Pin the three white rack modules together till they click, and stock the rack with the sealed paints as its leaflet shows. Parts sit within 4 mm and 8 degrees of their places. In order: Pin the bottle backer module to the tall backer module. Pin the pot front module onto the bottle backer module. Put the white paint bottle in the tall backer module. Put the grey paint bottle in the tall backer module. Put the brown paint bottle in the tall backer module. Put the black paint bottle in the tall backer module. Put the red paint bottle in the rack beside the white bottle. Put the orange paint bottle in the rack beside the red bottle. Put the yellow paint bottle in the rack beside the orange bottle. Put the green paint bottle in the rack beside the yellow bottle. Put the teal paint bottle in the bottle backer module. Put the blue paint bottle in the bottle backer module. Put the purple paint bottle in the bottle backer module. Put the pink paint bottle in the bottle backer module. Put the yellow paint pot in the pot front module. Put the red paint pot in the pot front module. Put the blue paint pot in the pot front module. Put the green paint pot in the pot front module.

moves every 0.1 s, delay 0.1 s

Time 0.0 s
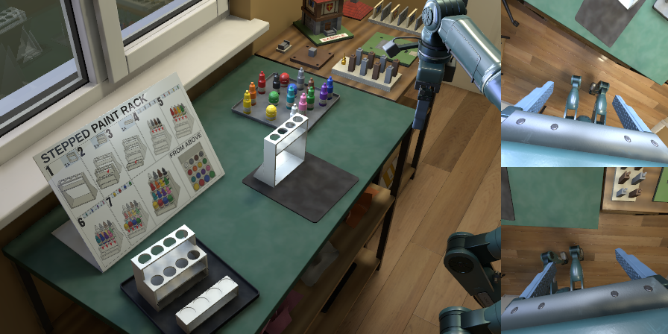C541 R624679589500600501530499595110e697629605 L589669493500600500531500595110e611626422

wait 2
R500500499499502501500
R500499498497504502500
R500498497495506503500e507501500
R500497496493509504500
R500496494491512504500e512501501
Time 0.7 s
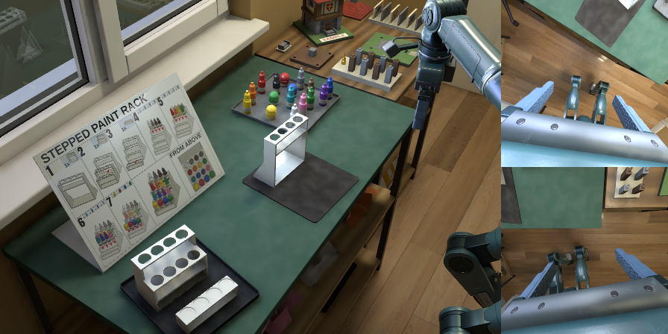C541 R624678587496600494539507592110e700630606 L589669493500600500531500595110e611626422

R499495493489515505500e514501501
R499494491487518506500e517503502
R498491490484520507500e519506503
R497488489481522507500e520507503
R496485489478524506500e521509503
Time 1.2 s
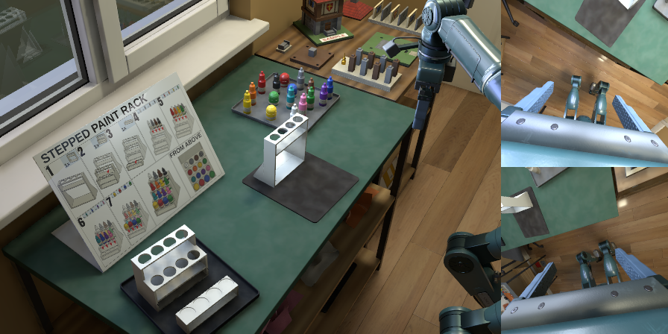C541 R623674582478593472565536567110e709632607 L589669493500600500531500595110e611626422

R495481488475526506500e522511503
R494477489471527505500e523514504
R493473491467527504500e523516504
R492469493464527503500e522518505
R493464495459527501500e522520505
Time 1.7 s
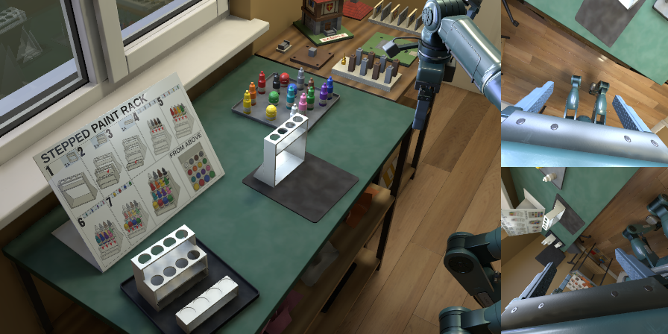C541 R619661577449565444579561499110e722639609 L589669493500600500531500595110e611626422

R494460500455526499500e520523506
R494458505451524497500e518525506
R495457510448520495500e515526507
R496458514444517493500
R497460520441513491500
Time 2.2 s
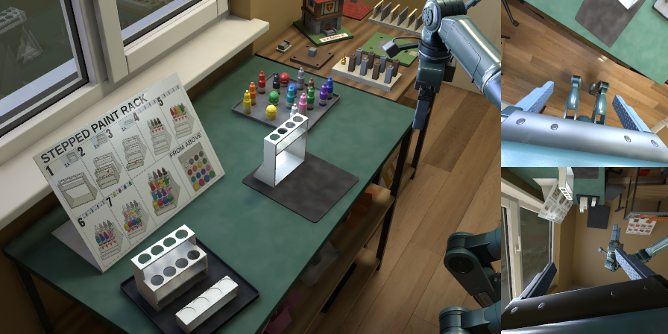C541 R616638581424510436565513425110e731652613 L589669493500600500531500595110e611626422

R497464524439509490500e506530508
R496470527436505488500e502531509
R495478528436500486500e497531510
R492486527436495485500e493528510
R488495523435491483500e490527510
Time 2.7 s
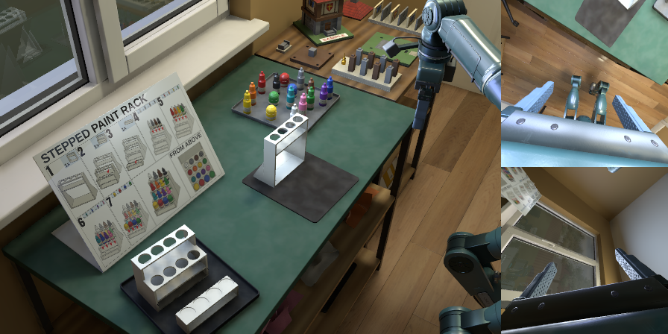C541 R614624595415465460549420465110e731668617 L589669493500600500531500595110e611626422

R483504518437489481500e487524510
R480512510439487480500
R476520501445487479500
R471528490455488478500
R466535479469492478500
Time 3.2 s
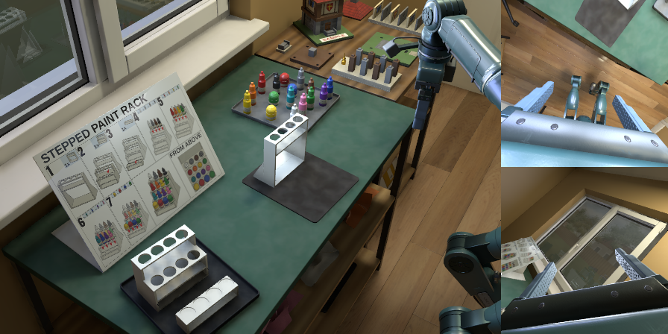C541 R602632598407469480512425565110e721677622 L589669493500600500531500595110e611626422

R462541470481494477500e460507510 Le500500501
R461545466489496475500e458499507
R459555462488497467500e451489505
R464562465485500462500e453485503
R477561477483504462500e461484499
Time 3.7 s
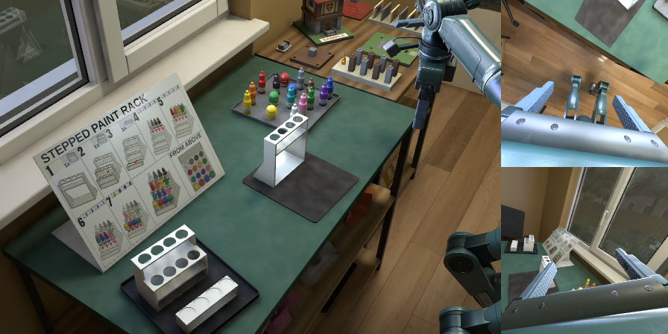C541 R583658581403513479475453585110e698676625 L589669493500600500531500595110e611626422

R488559484481507461500e466484497
R497555487481510461500e469483495
R505551489484512462500e472484494
R513546490487514463500e475482493
R518539492490515466500e478482492
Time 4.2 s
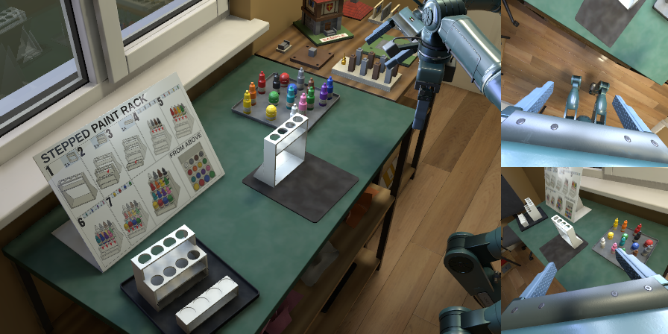C541 R582687574430569482478502598110e682667623 L589669493500600500531500595110e611626422

R522531494494515469500e480482491
R524525495497514471500e481482490
R524518497499513473500e482484490
R524513498500513476500e486486491
R523509499501512479500e488486491
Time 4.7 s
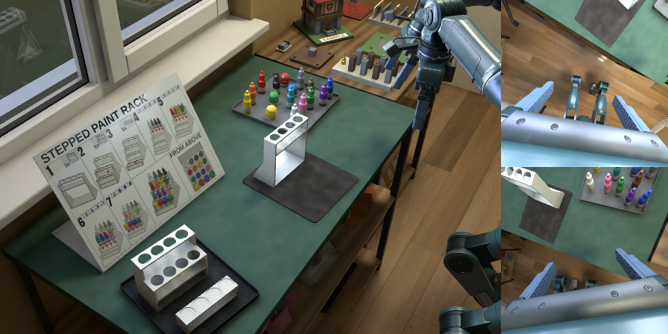C541 R595700572470595491510512599110e673658618 L589669493500600500531500595110e611626422

R521506500502510482500e490487492
R518503500503509485500e492489493
R516501500503508488500e494491494
R512500501503506490500e495493495
R509500501502504493500
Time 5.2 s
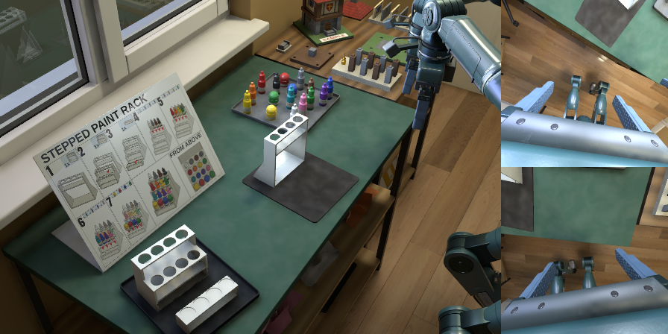C541 R605701572496600499528502596110e669653614 L589669493500600500531500595110e611626422

R506499500501502496500
R503499500501501498500
hold
hold
B502502499
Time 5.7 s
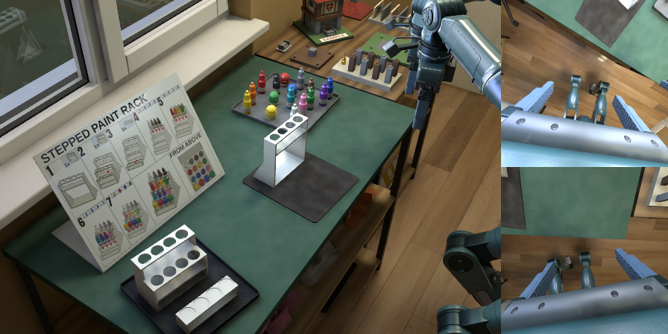C541 R606701572500600500531500595110e668652613 L589669493500600500531500595110e611626422

B508506497
B516513494
B523519491
B530525488
B536529486
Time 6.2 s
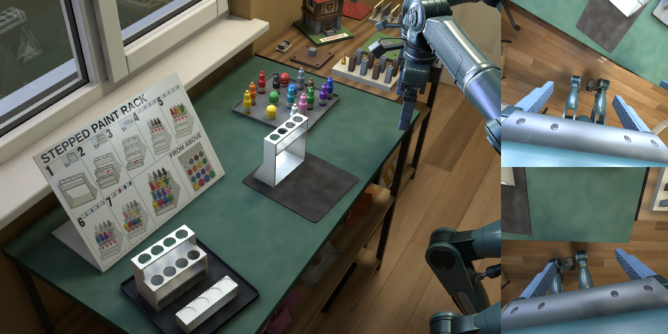C541 R597701570500600500533500594110e660652610 L578669492500600500533500594110e598626420

B540532485
B541533484
B541533484
B538531485
B535529486
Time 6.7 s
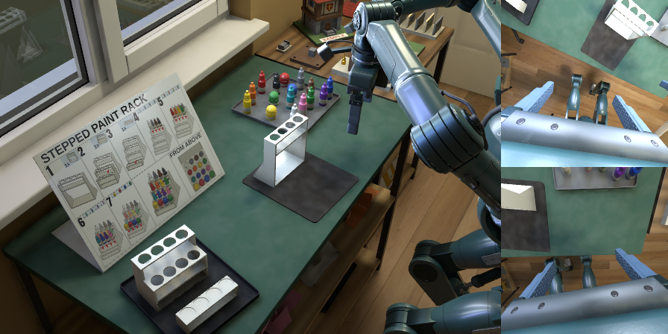C541 R576701565500600500538500592110e641652602 L552669489500600500539500592110e567626416

B529524488
B522518491
B515512494
B507506497
hold
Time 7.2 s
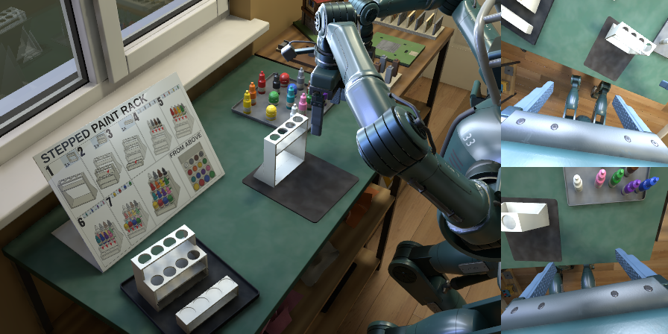C541 R564701564500600500541500591110e631652598 L538669488500600500542500591110e552626415

hold
hold
hold
hold
hold
R490499492496502500460 L496503497500490500476
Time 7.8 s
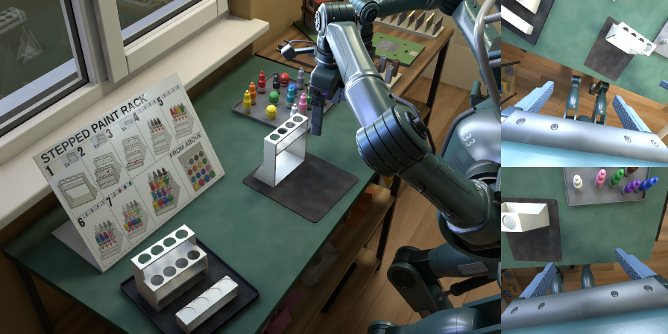C541 R565701564500600500541500591110e631652598 L539669488500600500542500591110e552626415

R480499484491505501460 L491505494500480500500
R472499477487507501460 L486507491500472500500
R468498473485507502460 L485509490500467500500e504498493
R465497472484508503460 L484510489500466500500e505497493
R464497472484508504460 L484509489500465500500e504498494
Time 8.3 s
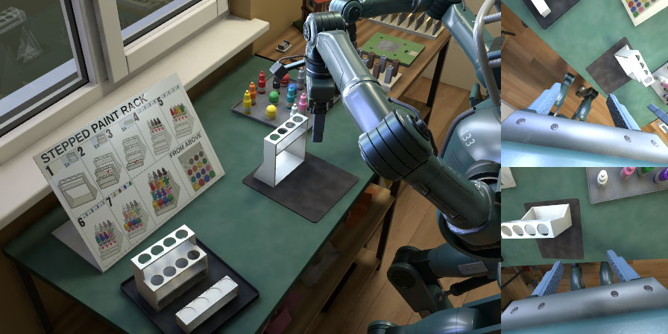C541 R550700552496597477552521583072e620654594 L532673483500600500491500600086e554626411

R464497473484508504460 L484509489500465500500e503498494
R464497473484508505460 L484509490500465500500e499503493
R465496473485508505460 L484509489500465500500e495507493
R465496474485508506460 L484509489500465500500e493509492
R470497478487507506464 L484509489500465500500e493509493
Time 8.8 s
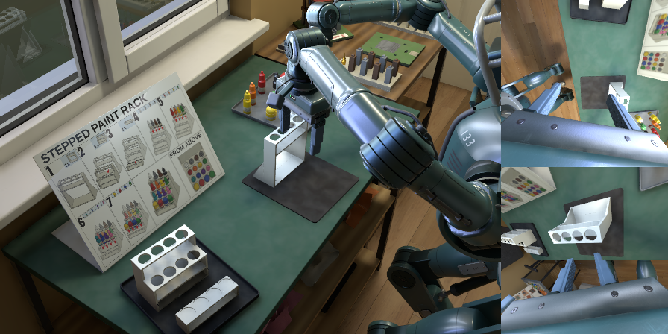C541 R531698537483586452560547565027e610659590 L523678477501600500431500573086e552628408

R478498484491505504500 L484510490500465500500e496507494
R488498492495503502500 L484509489500465501500e495508494
R496499497 L484509489500465500500e495508493
L484509489500465500500e493510494
L484509490500465500500e495508495
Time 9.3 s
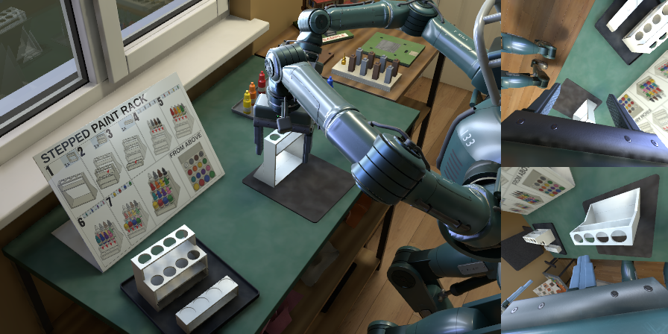C541 R525698532477581446561555557000e607662588 L515683471500600500401500514086e549632405

L485509490500465500500e495509495
L485509489500465500500e495509495
L484510489500465500500e494511494
L484510489500465500500e493511495
L484509489500465500500
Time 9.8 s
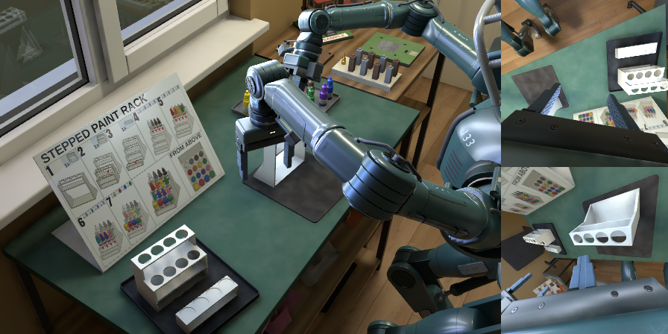C541 R525698532477581446561555557000e607662588 L506688465501600501413501450086e546638402

L484509489499465500500e496507498
L484509490499465501500e495509498
L484509489500465501500
L484509489500465500500e495510497
L484509489500465500500
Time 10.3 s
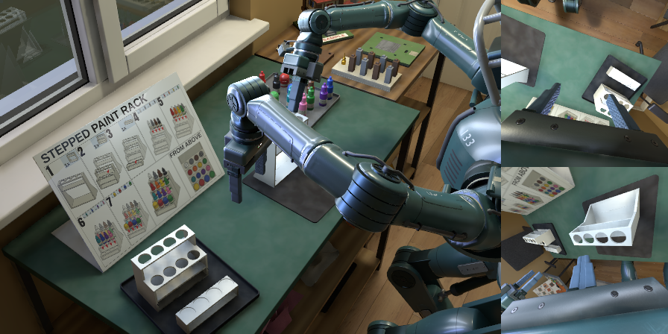C541 R525698532477581446561555557000e607662588 L497693459500600500463500407086e544642400

L484510490500465500500
L484509489500465500500e495509499
L484509489500465500500e495510499
L484510489500465500500
L484509489500465501500e496507500
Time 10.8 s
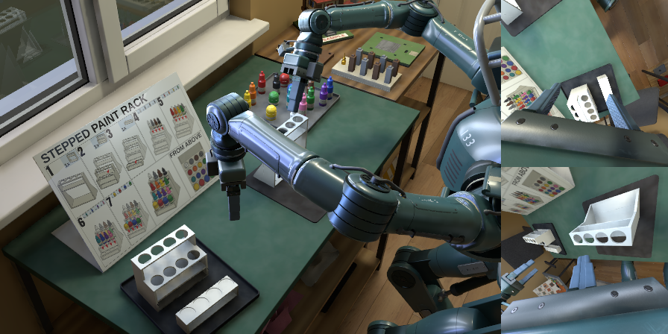C541 R525698532477581446561555557000e607662588 L488698453500600500528500404086e542646400

L485509490500465500500e495510500
L485510489500465500500
L484510489499465500500
L484509489499465500500e496507503
L484509490500465500500e494510503
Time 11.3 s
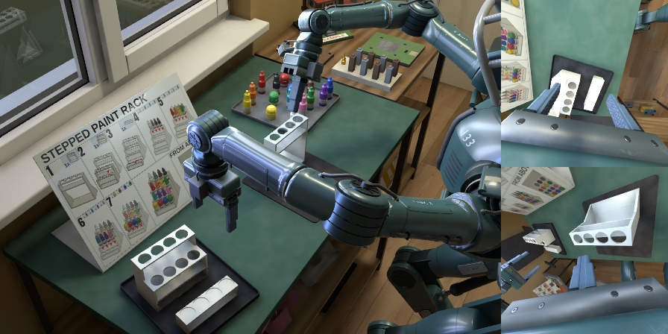C541 R525698532477581446561555557000e607662588 L480703448500600500581500442086e539651401

L484509489500465501500
L484509489500465501500
L485509489500465500500
L484509489500465500500
L484509490500466500500e494512507
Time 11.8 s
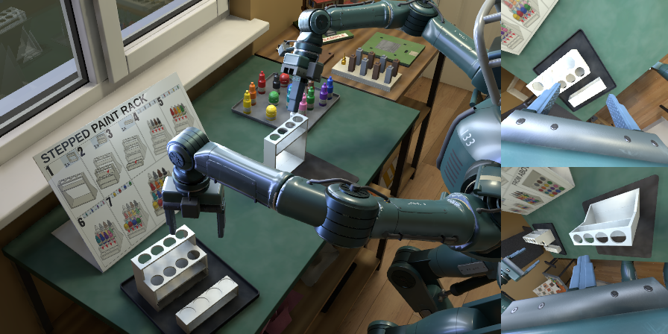C541 R525698532477581446561555557000e607662588 L471708442500600500600500505086e536654404

L484509490500466500500
L485510489500465500500
L485509489500466501500
L487507491500471500500
L490506494500479500500
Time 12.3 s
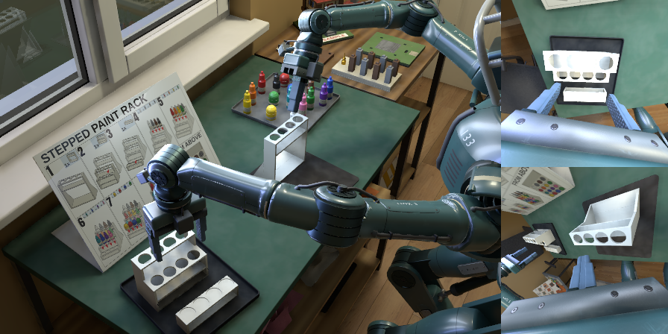C541 R525698532477581446561555557000e607662588 L463713436500600500578500562086e533660409

L495503497499489500500
hold
hold
hold
L499510502
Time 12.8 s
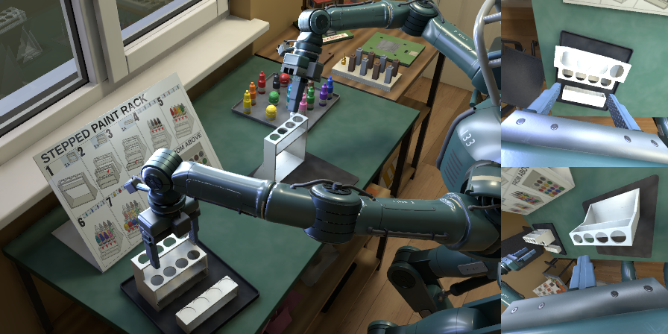C541 R525698532477581446561555557000e607662588 L462714435500600500572500569086e533661411

L498521505
L497527506
L497526506
L498524504
L499522502
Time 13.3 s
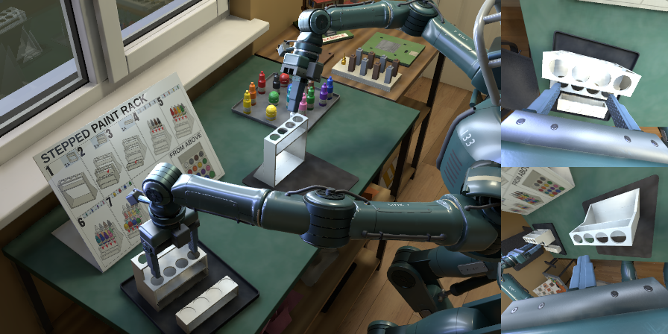C541 R525698532477581446561555557000e607662588 L461726438501600500572500569086e531667413

L500519501
L500516500
L500510500
L500505500
hold
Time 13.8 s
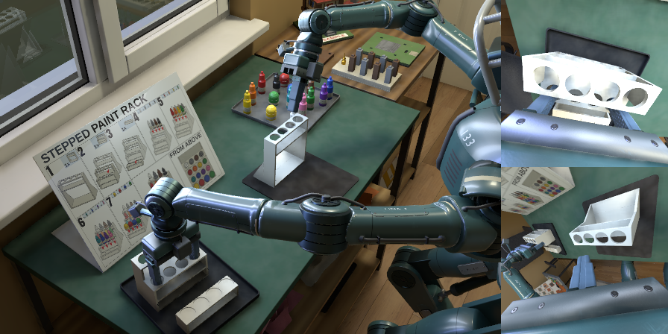C541 R525698532477581446561555557000e607662588 L461733438500600500572500569086e531670413

hold
L500499500500500500460
L500500500500500500460
L500500500500500500460
L500501500500500500490
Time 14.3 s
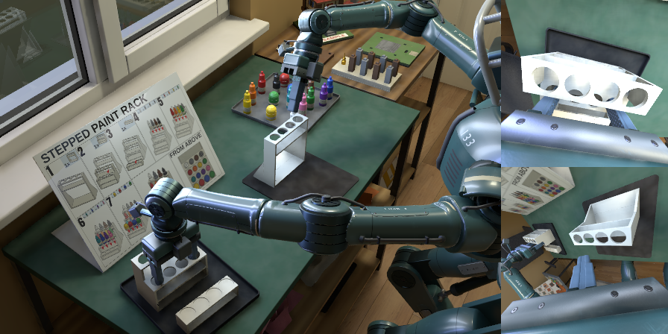C541 R525698532477581446561555557000e607662588 L460733438500600500572500569076e531670413

L500501500500500500490
L500501500500500500490
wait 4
R499507502 L500489500
R499515505 L501477501500502500500
R500519507 L506471506501512501500
R500518506 L511474510501523500500
R499517505e502507503 L515481512500530500500
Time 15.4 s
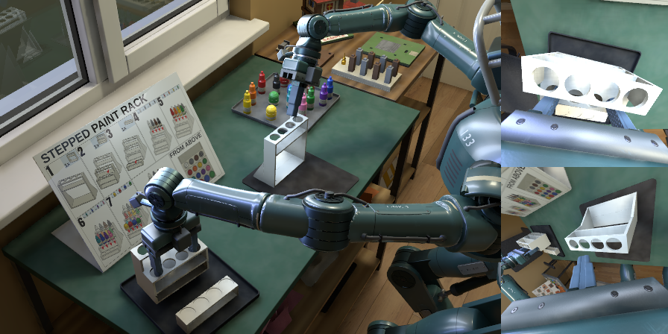C541 R525704534477581446561555557000e607666590 L462724440500600500580500560076e532664410

R499516504e501505502 L516489514500533500500
R499513503e502505502 L518493514500534500500
R500510501e501503501 L518495513500534500500
R500508501 L519497512500534500500
R500507500 L519498511500533499500
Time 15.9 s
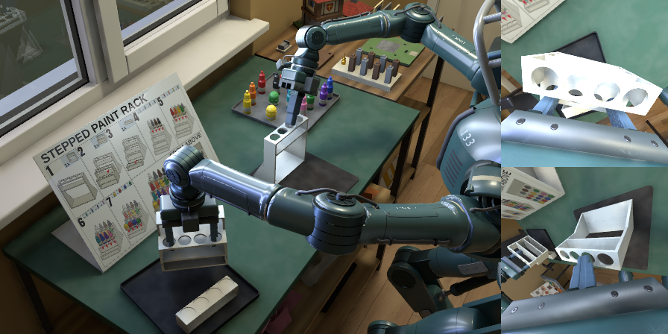C541 R524711536478581446561555557000e607668590 L472719447499600500600501501076e534660404

R500508500 L520499511500534499500e504495492
R500508500 L520500511500534500500e504495492
L520500511500534500500
L520500510500534499500
L520500510500534499500
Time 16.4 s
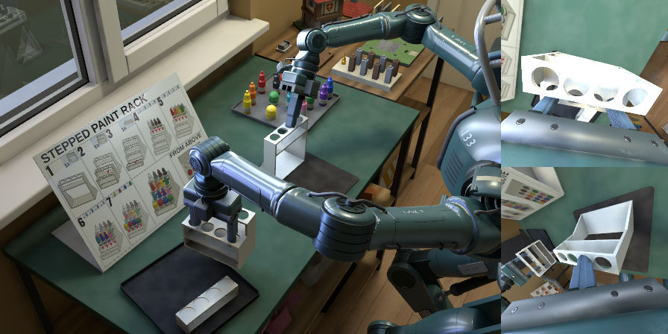C541 R524712536476580445560556557000e608669591 L483719453499600500580500440076e536659400

R500509500 L521500511500534500500
L521500510500534500500
L520500510500534499500
L520502510500534499500
L521502510500534499500e502498496
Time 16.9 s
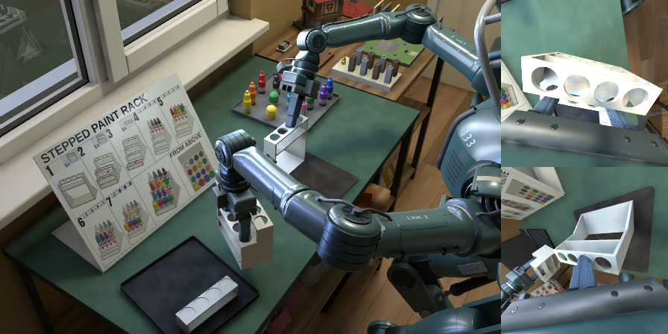C541 R524712536476580445560557557000e608669591 L494719458500600500527500404076e537660396

L521502510500534499500
L521502511500535499500
L520503510500534500500
L520502510500534500500
L520502511500534499500
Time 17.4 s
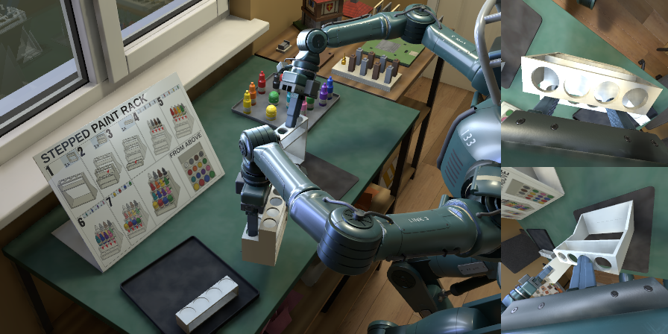C541 R524712536476580445560557557000e608669591 L506720463499600500463500407076e538660395

L519503511500534499500e499499503
L519503511500534499500
L519502512500534500500
L519502513500534500500
L518503513500534499500
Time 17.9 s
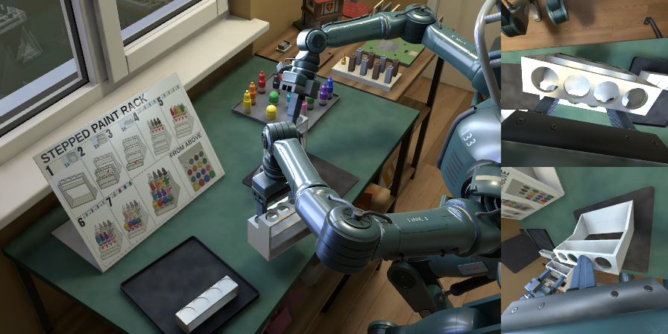C541 R524712536476580445560557557000e608669591 L517722469500600500414500448076e537660398

L517503513500534499500
L517502514500534500500e497499510
L517502514500534500500e497498511
L515502514500532500500e497499511
L508502509500519500500
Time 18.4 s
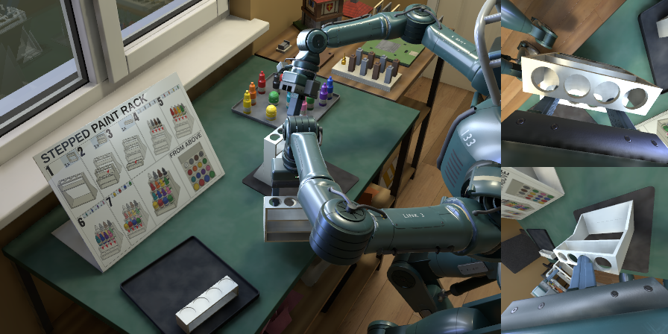C541 R524712536476580445560557557000e608669591 L527723477500600500401500510076e535661403

L502500503
L500500500500501499500
hold
L499500500
L500500501500502500500
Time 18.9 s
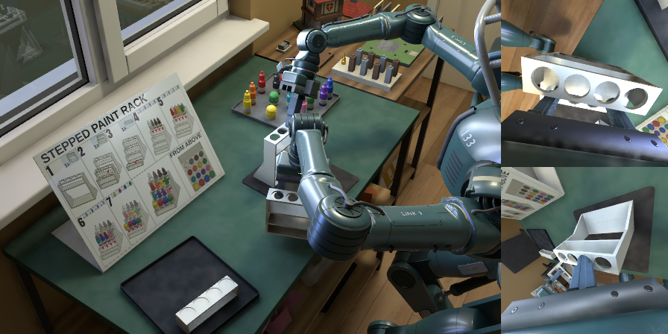C541 R524712536476580445560557557000e608669591 L528723478500600500402500522076e535661403

L505501507500514500500
L511502514499527500500
L513502517499533501500
L513502519500535500500
L512503519500534499500e496500518
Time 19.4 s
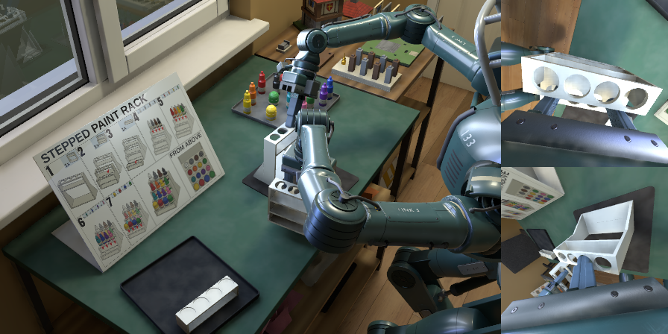C541 R524712536476580445560557557000e608669591 L533724484499600500419500559076e533662410

L511503520500534500500e497499520
L510503521500534500500e497501521
L509502522500534500500
L507502523500534500500
L507503524500534500500
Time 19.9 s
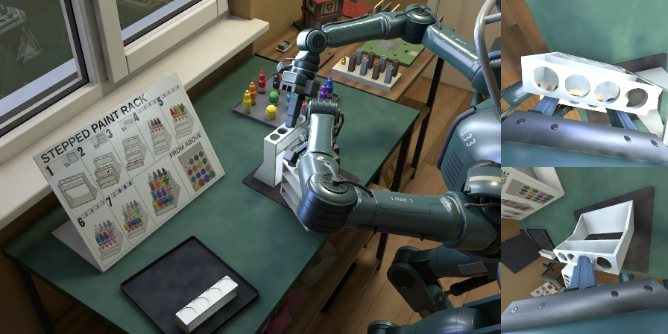C541 R524712536476580445560557557000e608669591 L539725495500600500471500596076e531663422

L505503526500534500500
L504503527500534500500
L503503528500534500500
L502503528500534500500
L500503528500532500500e504502526
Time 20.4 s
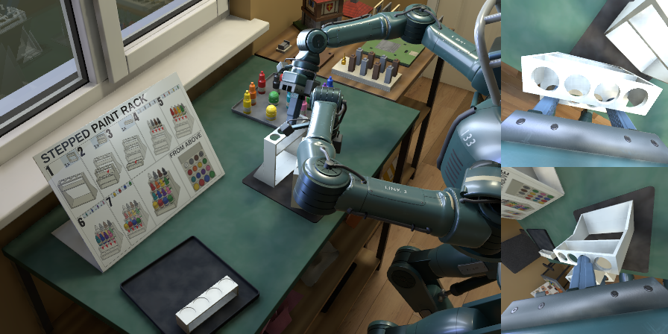C541 R524712536476580445560557557000e608669591 L542727510500600500535500594076e531666437

L498505525501526500500
L496510518501516500500
L494514509
L494515504
L497513502500500500500
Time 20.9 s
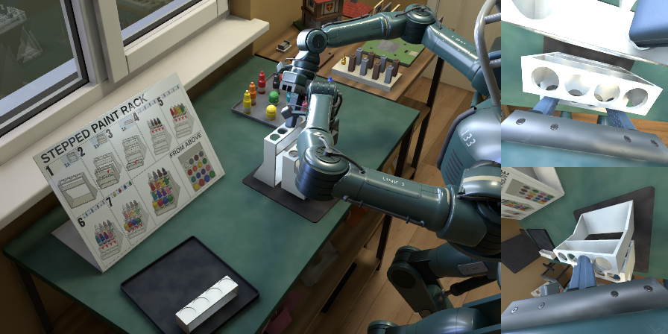C541 R524712536476580445560557557000e608669591 L540732519500600500563500578076e532670445

L499508501
hold
hold
R500511500 L498503503
R500514500 L496503505
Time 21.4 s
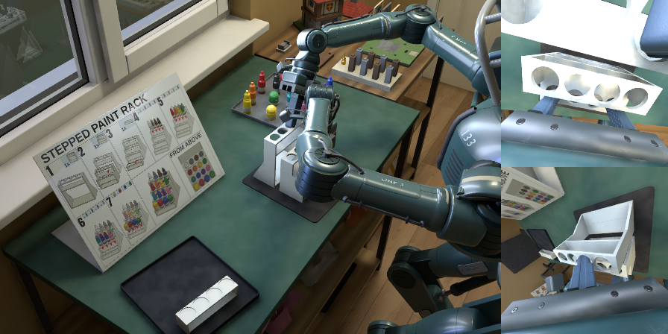C541 R524712536476580445560557557000e608669591 L540733520500600500563500578076e532670446

R500517500 L495502506500501500500
R500519500 L494502506
R500520500 L495502505
L495502503
L495502501
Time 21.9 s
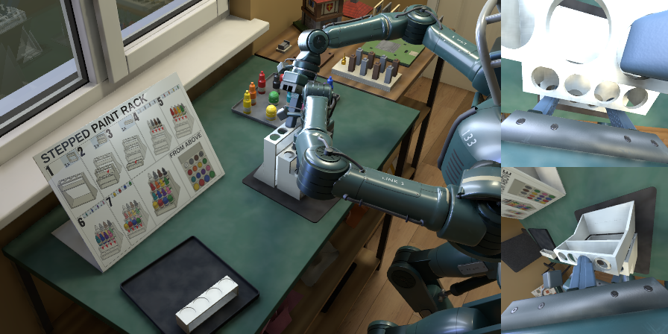C541 R524712536474579445559558556000e608669591 L538733522500600500564500577076e533671448

R500520500502500496500 L495502500
L495502499
L495502498
L494502497
L493502497
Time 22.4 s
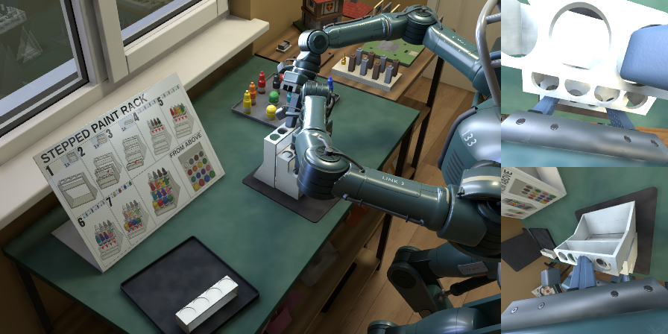C541 R524712536474579444558559556000e608670592 L537733522500600500564500577076e532671447

L492502496
hold
L493503499
L494503502
L493503504499498502500
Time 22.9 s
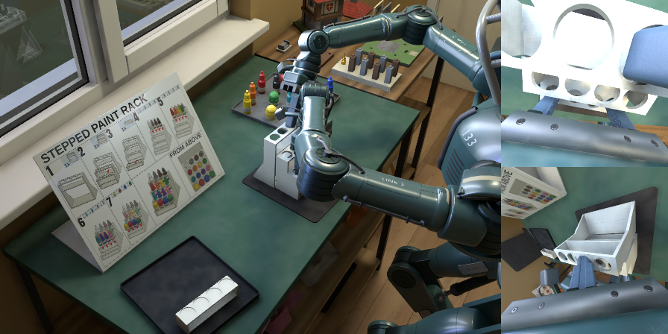C541 R524712536474579444558559556000e608670592 L537733522501600501564499577076e533671447

L493502505501499502500
L491501505501500502500
L489501507502500502500
L487500508502500503500
L488500508502500503500
